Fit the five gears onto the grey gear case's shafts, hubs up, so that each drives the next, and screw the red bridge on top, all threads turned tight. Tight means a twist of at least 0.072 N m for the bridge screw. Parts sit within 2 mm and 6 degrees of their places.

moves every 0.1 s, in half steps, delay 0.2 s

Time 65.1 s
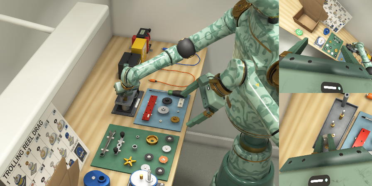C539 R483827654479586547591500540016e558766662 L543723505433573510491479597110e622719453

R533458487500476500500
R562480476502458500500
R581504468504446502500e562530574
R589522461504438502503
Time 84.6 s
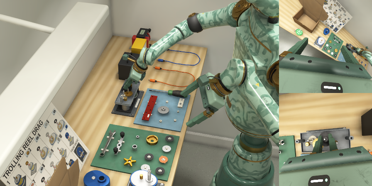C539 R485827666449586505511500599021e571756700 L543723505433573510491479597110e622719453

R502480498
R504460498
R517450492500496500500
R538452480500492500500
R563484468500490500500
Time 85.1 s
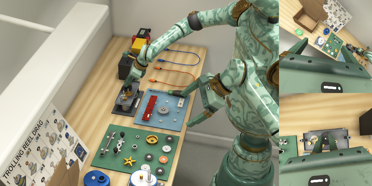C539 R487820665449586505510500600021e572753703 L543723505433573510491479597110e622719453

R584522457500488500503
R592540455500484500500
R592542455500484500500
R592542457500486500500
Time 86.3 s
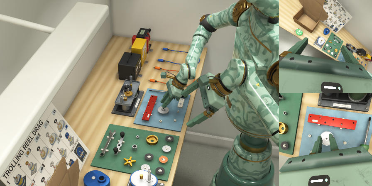C539 R532837643450586492484500599024e588761708 L543723505432573510491479597110e622719453

hold
R496512502
R494526503
R498526502
R500520500
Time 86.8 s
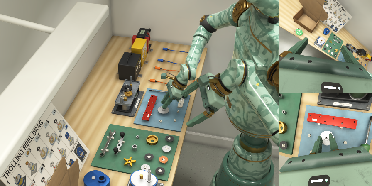C539 R532840643450586492485500599024e588762707 L543723505432573510491479597110e623719453

R500512500500498502500
hold
R502500502500500500500
R500498502500500500477
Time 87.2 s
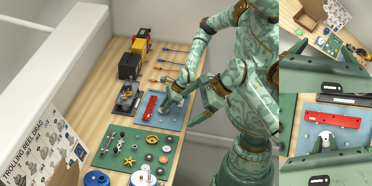C539 R531843643449586492484500599024e588764706 L543723505433573510491479597110e622719453

R500498500
R500500500
hold
hold
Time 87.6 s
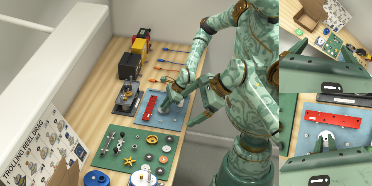C539 R531843643449586492484500599017e588764706 L543723505432573510491479597110e623719453

hold
R498480502500502500500
R493460507
R470448521500508500500
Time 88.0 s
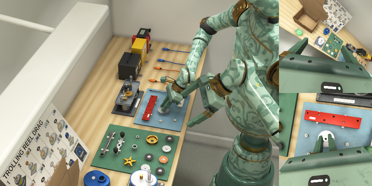C539 R532843643449586492484500599017e588763706 L543723505432573510491479597110e623719453

R447444537500514500500
R436446547500518500500
R429446551500520500500
R427446554500520500500
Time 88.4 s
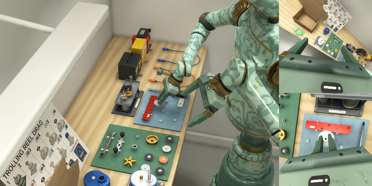C539 R523832649449586496492500600017e585756710 L543723505432573510491479597110e622719453

R427444556500522500500
R429444555500522502500
R429448555500520502500
R431464553500520500500
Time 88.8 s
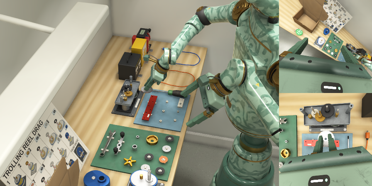C539 R507820661449586504508500600017e581750711 L543723505432573510491479597110e623719453

R437482549500518500500
R457506532500512502500
R481522514500506502500
R494516505
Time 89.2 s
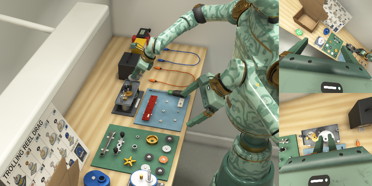C539 R493814672450586511521500598017e576749709 L543723505432573510491479597110e623719453

hold
hold
R502510500
R504520500
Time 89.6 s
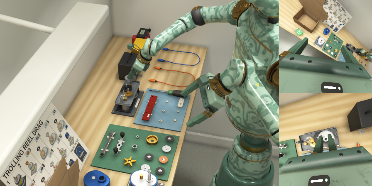C539 R491817673450586512523500597017e575750707 L543723505432573510491479597110e623719453

R504518500
R502514498
hold
hold
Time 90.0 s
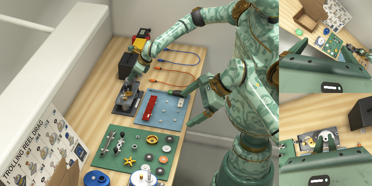C539 R491820674450585512523500597017e576752706 L543723505433573510491479597110e622719453

hold
R500510502
R500520502
R502520502
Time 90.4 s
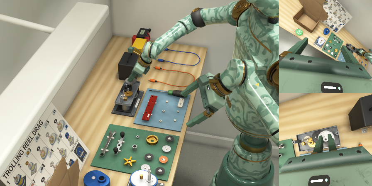C539 R491821673450585512523500597017e575752706 L543723505433573510491479597110e622719453

R502512500
R502506500
hold
hold
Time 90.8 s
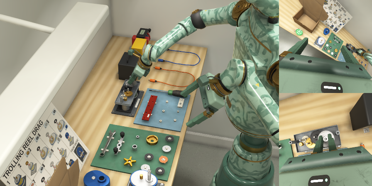C539 R491825673449585512523500597017e575754705 L543723505433573510491479597110e623719453

R500500500500500498510
R500500500500500498504
hold
hold
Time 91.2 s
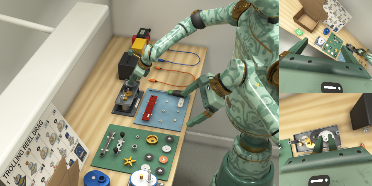C539 R491825673450586512523500597027e575754705 L543723505432573510491479597110e622719453

hold
hold
R502480500500504500500
R506460497500510498500
R519462486497528490500
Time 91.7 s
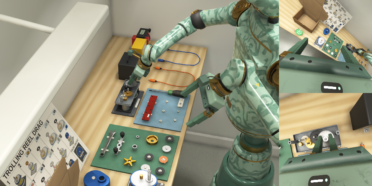C539 R491825673450586512524500597021e575753705 L543723505433573510491479597110e622719453

R530476477492548483505
R535496470490560481500
R539514468488564481512
R541526466486564481500
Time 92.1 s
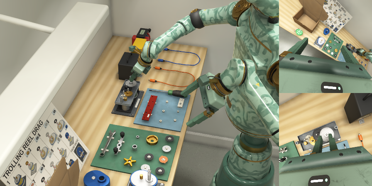C539 R495818670462590520549501587026e571754702 L543723505432573510491479597110e622719453

R541530464484564483506
R539528464483564488500
R538530462481564488506
R536536462479564490500
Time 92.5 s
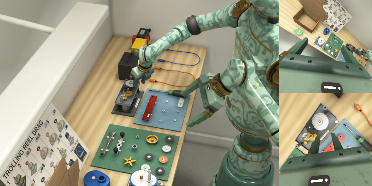C539 R503823663482596523581501559039e568758696 L543723505433573510491479597110e622719453

R534540460479564494500
R532546461478564498500
R530552463478560500500
R523546474484544500500
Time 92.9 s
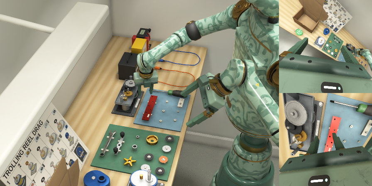C539 R512832653499599511600500507045e570764691 L543723505433573510491479597110e622719453

R514534482490528501500
R507518491496514500500
hold
R500500500
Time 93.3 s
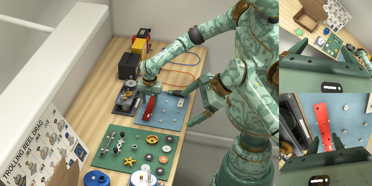C539 R516841648500600500597500477045e573767690 L543723505433573510491479597110e622719453

hold
R500502500
R500512500500500502500
R498524500
R498528502
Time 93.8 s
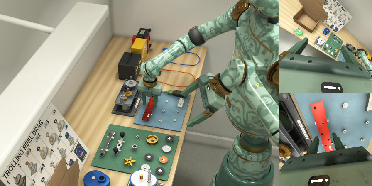C539 R516842648500600500597500477045e573768689 L543723505432573510491479597110e623719453

R500522500
R502512500
hold
hold
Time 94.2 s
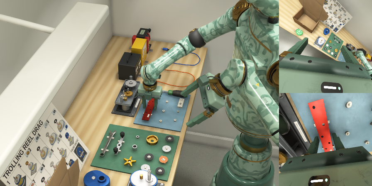C539 R516847648500600500597500477045e573769687 L543723505433573510491479597110e623719453

R500498502500500500460
R500500502500500500460
R500500500500500500460
hold
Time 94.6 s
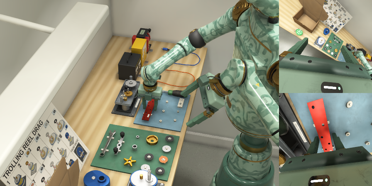C539 R516847648500600500597500477040e573770687 L543723505432573510491479597110e622719453

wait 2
R498484500
R496464502
R489444509
R481430514
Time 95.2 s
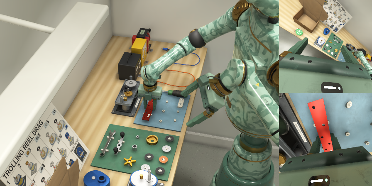C539 R516845648500600500597500477034e573768689 L543723505433573510491479597110e623719453

R474418519
R472414521
R470414523
R468422523
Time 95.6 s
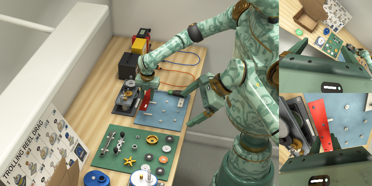C539 R511829652500600500597501476034e569761694 L543723505432573510491479597110e623719453

R461452528
R455486535
R468512525
R483520512
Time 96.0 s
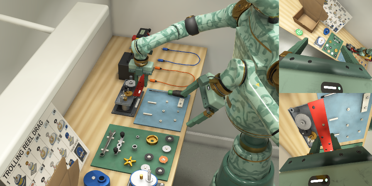C539 R504816657500600500597500476034e566756695 L543723505432573510491479597110e623719453

R494514505
R500504500
R502500500
hold
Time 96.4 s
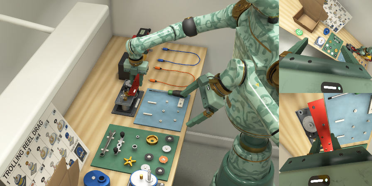C539 R499819660500600500597500476034e564756692 L543723505433573510491479597110e622719453

R498500500
R484502504
R467502509500500498500
R455504513
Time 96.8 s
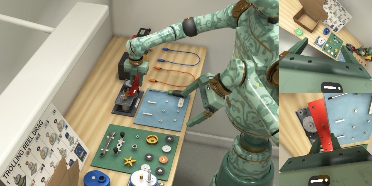C539 R499819661500600501597500477034e563757691 L543723505432573510491479597110e622719453

R451508513
R469516509500500500500
R488520503
R496518500
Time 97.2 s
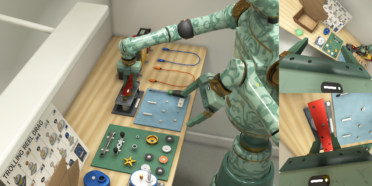C539 R490821663502600500597499476034e558755684 L543723505433573510491479597110e622719453

R500512502
R502506500
hold
hold
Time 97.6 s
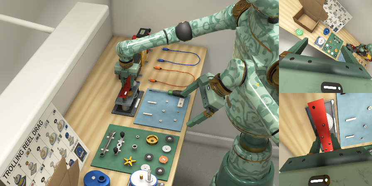C539 R488825663502600500597499477034e557756680 L543723505432573510491479597110e622719453

hold
R500500500
R500502500
hold
hold
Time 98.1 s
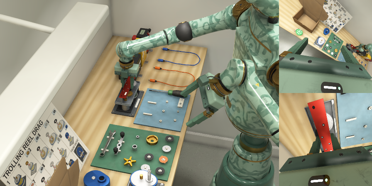C539 R488825663501600500597499477034e557756680 L543723505432573510491479597110e622719453

R502502500500500500510
R502502500500500500507
hold
hold
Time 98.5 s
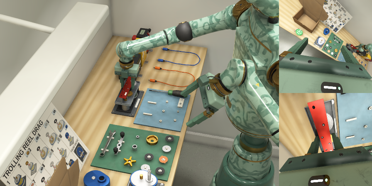C539 R488825663501600500597499477041e557756680 L543723505433573510491479597110e623719453

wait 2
R500482500
R504464500500496500500
R524456500500480500500
R550460495500458500497
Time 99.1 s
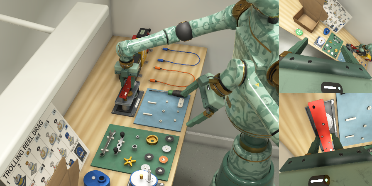C539 R489822663501600500598499478041e557755682 L543723505433573510491479597110e622719453

R572478493500440500500
R583500490500430500494
R589518489500424500500
R591528489498422498495
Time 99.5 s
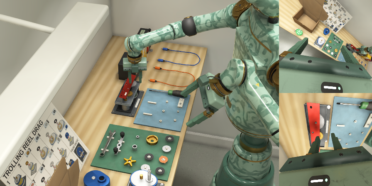C539 R500816662500600501599500512032e564756692 L543723505433573510491479597110e623719453

R591532489500422498500
R589534489500424498494
R591534489500422498500
R591532489498424500495
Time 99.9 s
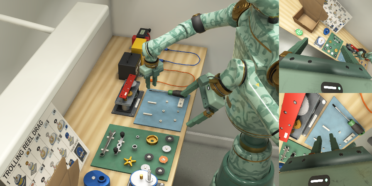C539 R523823659500600501571499571021e578758704 L543723505433573510491479597110e623719453

R591534487498424500500
R587534487500424500500
R581532490500430498500
R573532491500438498500
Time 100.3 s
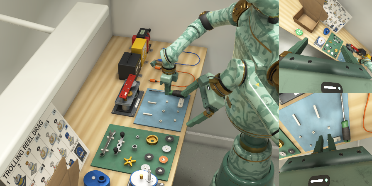C539 R543831656499600501519500598016e588758710 L543723505432573510491479597110e623719453

R550530493500458500500
R524526498500480500500
R510516499
R502506500500498500500
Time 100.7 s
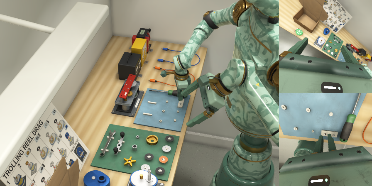C539 R554837655500600501486499599016e592758712 L543723505432573510491479597110e623719453

hold
hold
R500514500
R500528500
